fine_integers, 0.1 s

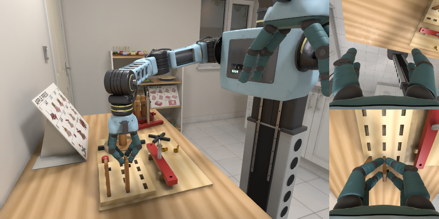R 569 -52 909, 0 0 -100, -98 21 -1, 1, tips 19 -8 131, 19 9 131, -19 13 132, -19 -10 132. L 409 293 1167, 0 0 -100, 0 -100 0, 112, tips 19 66 131, 19 -66 131, -19 -66 131, -19 66 131. Base. Camera 744 470 1212, -49 -82 -28, -86 51 0
56940,-5197,90876,-19750,24405,-85,85,1857,-785,13123,1857,920,13130,-1857,1282,13205,-1857,-1043,13232,40923,29257,116662,31414,-5,-15,11170,1857,6610,13105,1857,-6606,13105,-1857,-6606,13105,-1857,6611,13103,0,0,0

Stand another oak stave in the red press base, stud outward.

56952,-5202,90830,-19752,24407,-84,0,1857,-257,12833,1857,111,12742,-1857,219,12690,-1857,101,12716,40938,29266,116652,31424,-6,-25,11170,1857,6610,13104,1857,-6606,13105,-1857,-6606,13105,-1857,6614,13101,-20,-14,0
